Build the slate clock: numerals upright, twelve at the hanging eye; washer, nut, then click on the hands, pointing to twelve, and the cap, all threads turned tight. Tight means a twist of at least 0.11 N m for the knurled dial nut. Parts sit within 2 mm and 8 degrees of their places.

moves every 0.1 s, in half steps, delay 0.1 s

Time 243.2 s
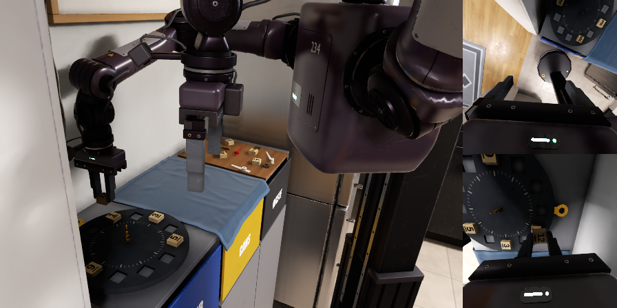C524 R428618429501600500407501536027e472523482 L496559363500600500515500599110e538478302

R480538464500512502500
R493540485498506502500
R500534500
R503518505500502500500
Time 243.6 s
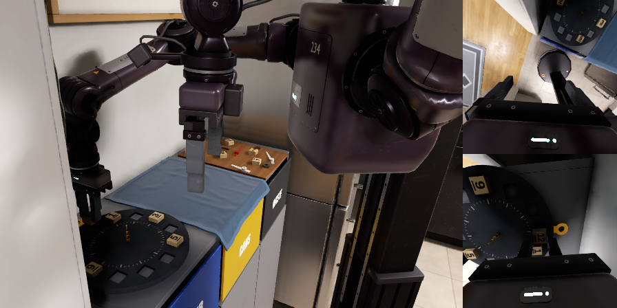C524 R424626424500600500409500542027e471528475 L496559363500600500515500599110e538478302

hold
hold
R502498500
hold
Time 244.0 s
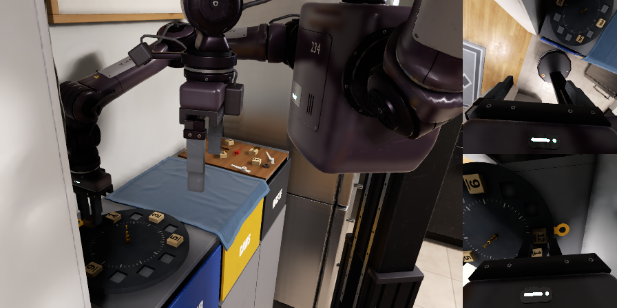C524 R425627424500600500409500543027e471529474 L496559363500600500515500599110e538478302

R502500502
R503508503
R503514503
R503516503
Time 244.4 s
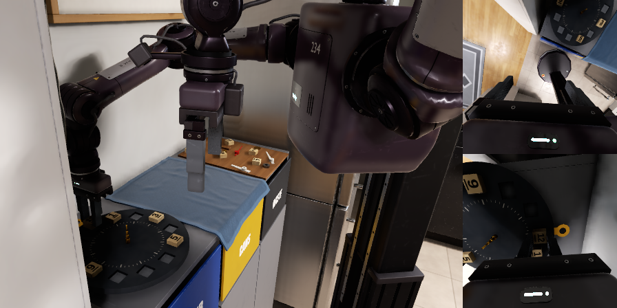C524 R425629424500600500409500542027e471530474 L496559363500600500515500599110e538478302

R502516502
R502514502
R502510502
hold
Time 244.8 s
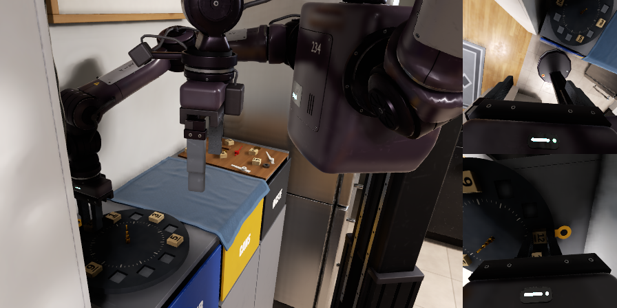C524 R425632425500600500409500542027e472532473 L496559363500600500515500599110e538478302

hold
hold
hold
R502500502500500500510
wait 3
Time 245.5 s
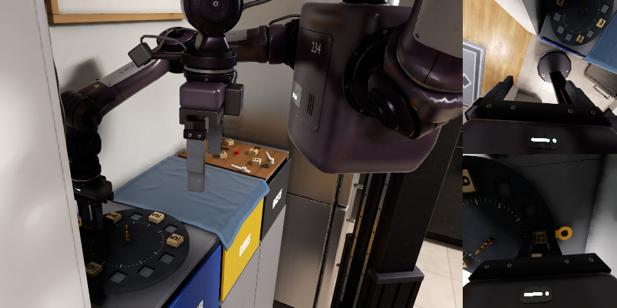C524 R425632424500600500409500542032e472532473 L496559363500600500515500599110e538478302

R502500502
R502498502
R502488502
R502472502
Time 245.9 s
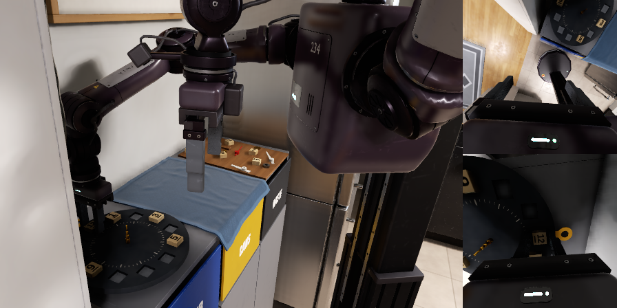C524 R425632424501600500409500542037e472531473 L496559363500600500515500599110e538478302

R504456507
R508442517
R519444541500502500500
R531458573e514470581 Le495502503
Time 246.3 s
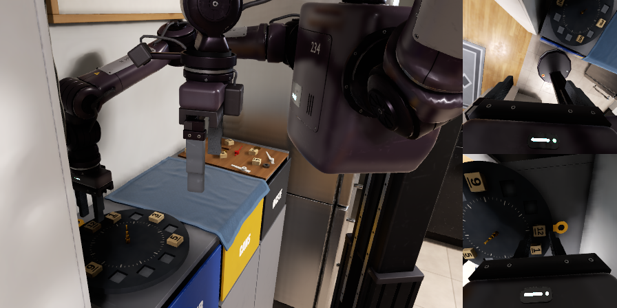C524 R425622427500600500409500542037e472526481 L496559363500600500515500599110e538478302

R538476598498504500500e526476599
R545490611
R548498614500504500500
R546500615
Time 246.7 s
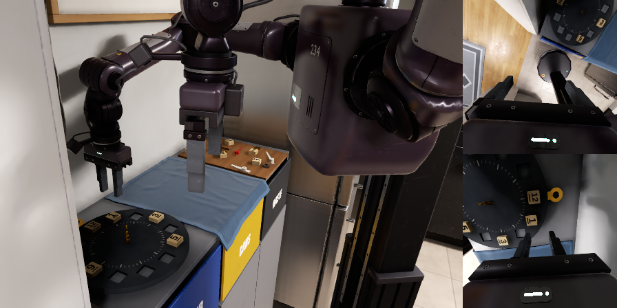C524 R434617449499600500411500545037e481522505 L496559364500600500515500599110e539479302

R546502613502504498500
R545502611e562496578
R547502610500504500500e569496573
R547502612500504500500
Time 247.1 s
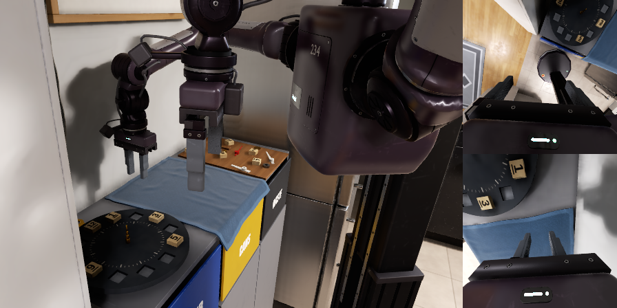C524 R443618471500600500412500547037e492522519 L496559364500600500515500599110e539479302

R547504612500504500503
R547504610500504500500
R545502611502504500500
R545502611502504500500
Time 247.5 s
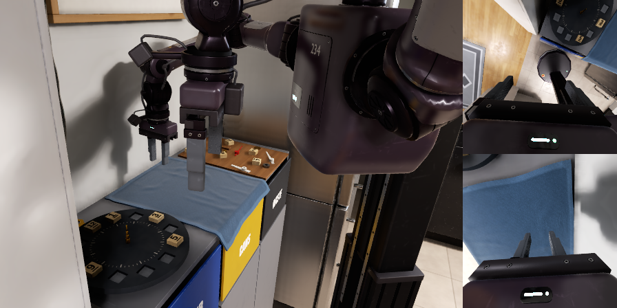C524 R454619499500600500413500550037e516524536 L496559364500600500515500599110e538478302

R545500611500504500500
R545500611500504500500
R545502611502504500500
R547502610502504500500
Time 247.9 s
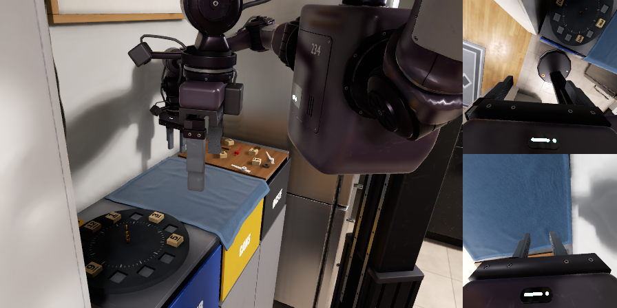C524 R464620525500600499415500553040e533526542 L496559364500600500515500599110e538478302

R547502610500504500500
R545502611500504500500e541510501
R545502611502504500500e531510501
R545500609502504500500e524506499
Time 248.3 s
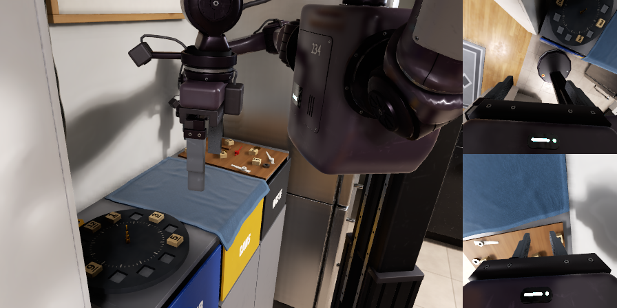C524 R474621550500600499417500555040e544528543 L496559364500600500515500599110e538478302

R547502610502504500500
R545502611500504500500
R545502609502504500500
R543506601502504502500
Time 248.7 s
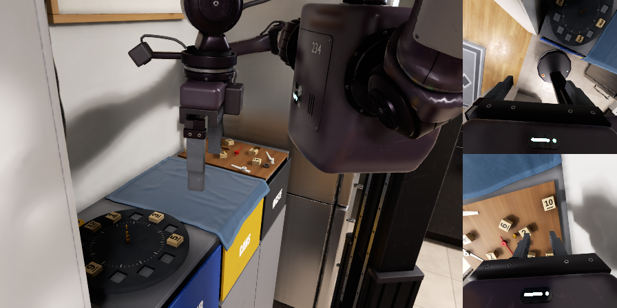C524 R484622575500600499418501558040e544528543 L496559364500600500515500599110e538478302

R537514586500504502500
R530522569502504500500
R519528547
R509534521
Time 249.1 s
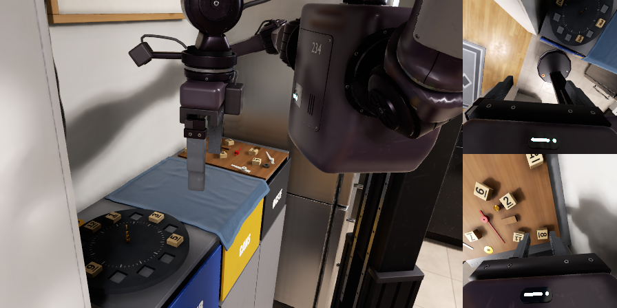C524 R491626594500600500420500560040e535527542 L496559364500600500515500599110e538478302

R505526503
R503510497
hold
hold
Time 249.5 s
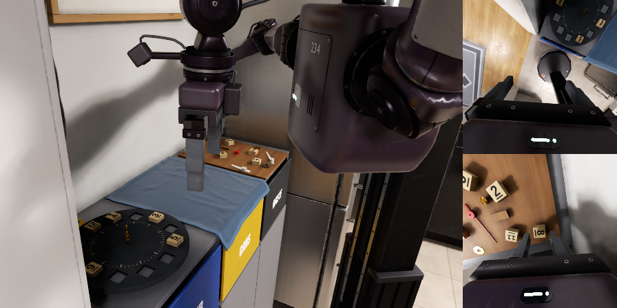C524 R491631595500600500420500560040e533527542 L496559364500600500515500599110e538478302

hold
hold
hold
hold
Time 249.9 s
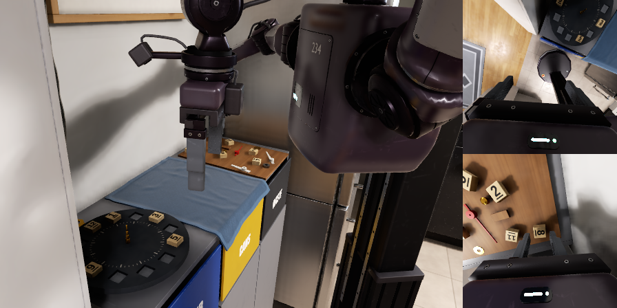C524 R491631595500600500420500560040e533527542 L496559364500600500515500599110e538478302

R501496496
hold
hold
hold
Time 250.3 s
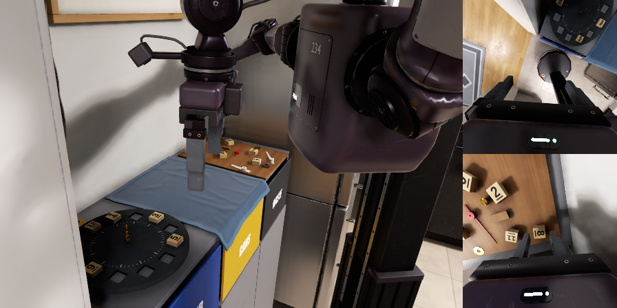C524 R491631595500600500420500560040e533527542 L496559364500600500515500599110e538478302

R504510499500498500500
R506520499
R506520499
R503514497
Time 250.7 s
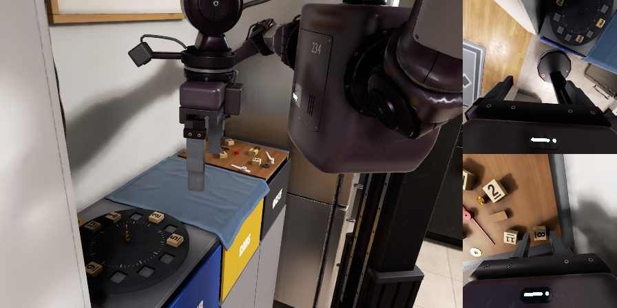C524 R491634595500600500419500559040e531528541 L496559364500600500515500599110e538478302

R503510497
R503506497
R502502500
R502500498500500500477
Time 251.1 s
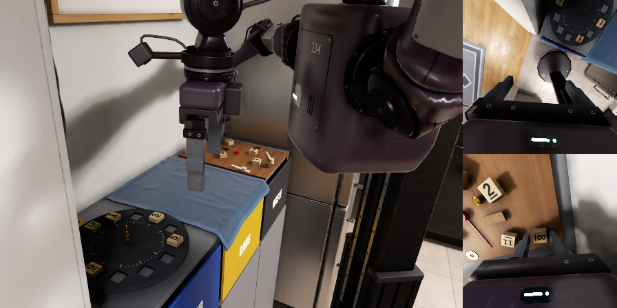C524 R492637595500600500419500559040e530528541 L496559364500600500515500599110e538478302

hold
hold
hold
hold
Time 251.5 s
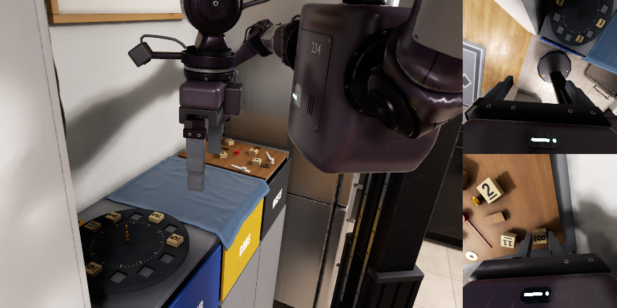C524 R491637595500600500419500559028e530528541 L496559364500600500515500599110e538478302

hold
hold
R503482497
R503464497
R500448490
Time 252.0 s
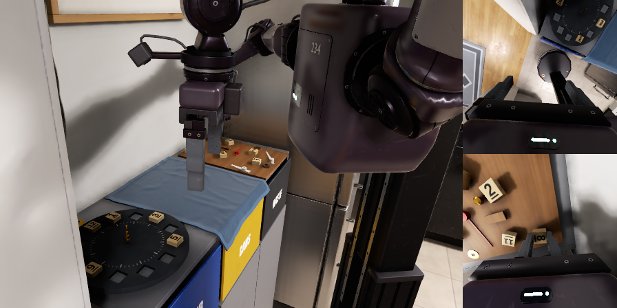C524 R491633595500600500419500559027e532527542 L496559364500600500515500599110e538478302

R496440474
R490446445500498500500
R481458416e552492505 Le497500503
R473474397498498500500
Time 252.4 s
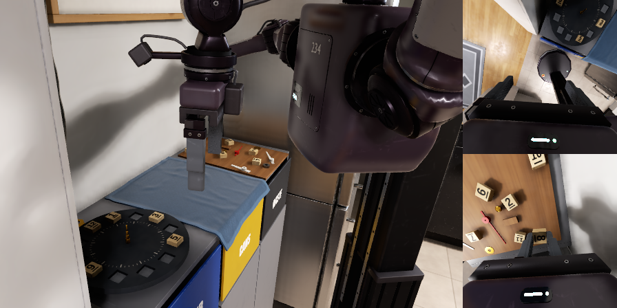C524 R488622584500600501419500559027e545526543 L496559364500600500515500599110e538478302

R471486388498496500500
R468492384
R468494384500496500500
R472496385
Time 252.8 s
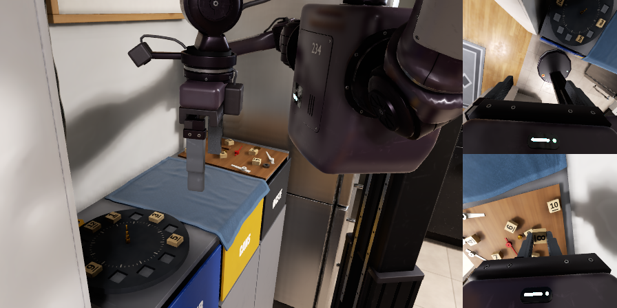C524 R481620559500600501417499556027e549525543 L496559364500600500515500599110e538478302

R472496385498498500500
R470494384498496500500e469506499
R470494384e456508497
R471494386500498500500
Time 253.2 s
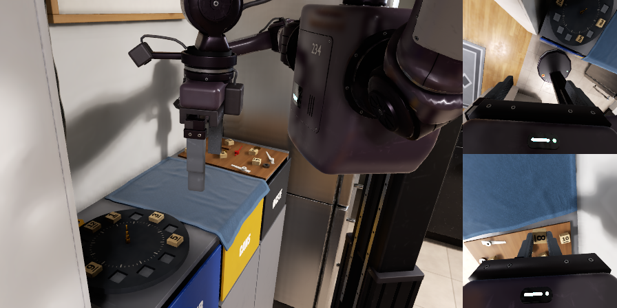C524 R474619534500600500416500555027e543526543 L496559364500600500515500599110e538478302

R471496386500496500500
R471496386
R471494386498496500500
R472494385
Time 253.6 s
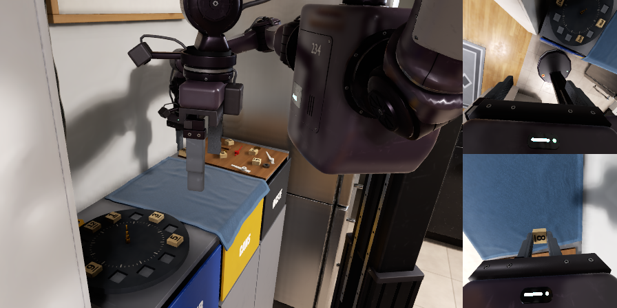C524 R467619508500600501415500552027e528526541 L496559364500600500515500599110e538478302

R474496385498498500500
R476496384500496500500e406496464
R480494382500496500500e406494453
R482492381500496500500e408498445
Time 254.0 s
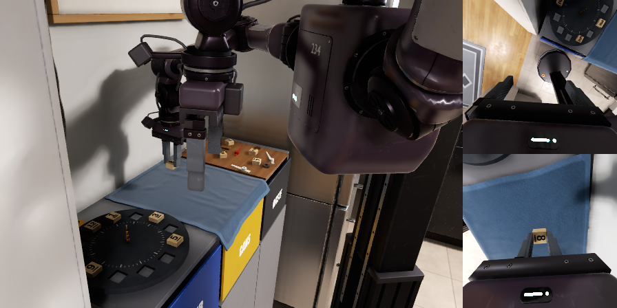C524 R461618482500600500414500550027e508525533 L496559364500600500515500599110e538478302

R484494383e412500437
R488496382498498500500e417496430
R490496381498496500500e421486421
R492494383e425486412
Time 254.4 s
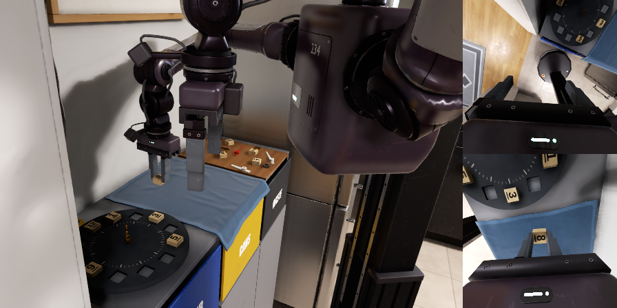C524 R457617456500600500412500548027e490524517 L496559364500600500515500599110e538478302

R492494383500498500500e431482403
R491496383500496500500e440482395
R491494383e449478390
R492494383500496502500e459484390
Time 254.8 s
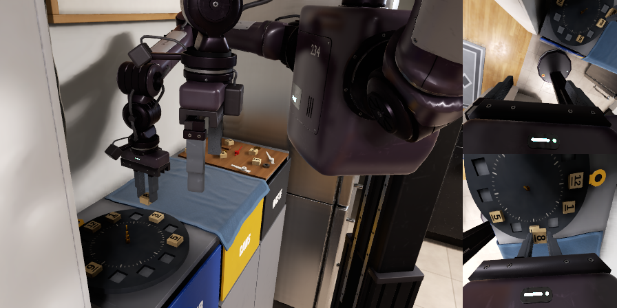C524 R455617430501600500411500546027e476520494 L496559363500600500515500599110e538478302

R491496383498496502500e471494386
R493498385
R491496385498498500500
R493502393500496500500
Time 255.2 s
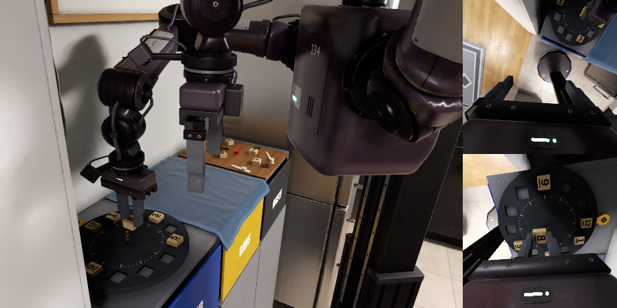C524 R452616403500600500410500544027e471520469 L496559363500600500515500599110e539478302

R493512405500496500500
R495526429
R498540455
R500540482
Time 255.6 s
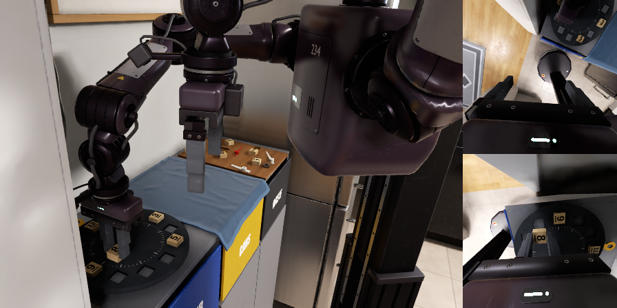C524 R451622386501600501410500543027e473525451 L496559363500600500515500599110e538478302

R500534500
R501518504
R503504503
hold
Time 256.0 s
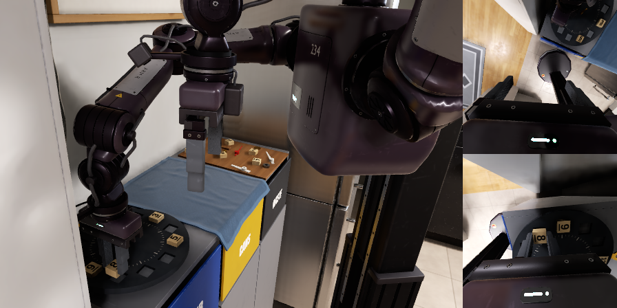C524 R451627386500600500410500543027e473528450 L496559363500600500515500599110e538478302

hold
hold
hold
R503498505
R504498507
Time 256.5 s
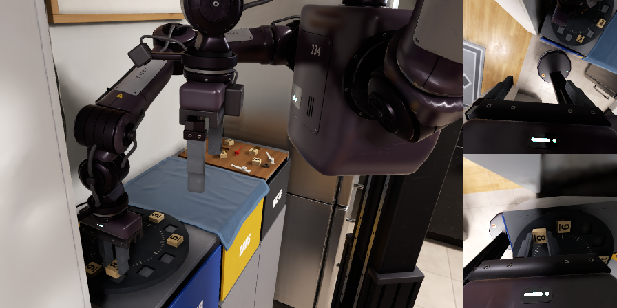C524 R451627386500600500410500543027e473528450 L496559363500600500515500599110e538478302

hold
R503500503
hold
hold
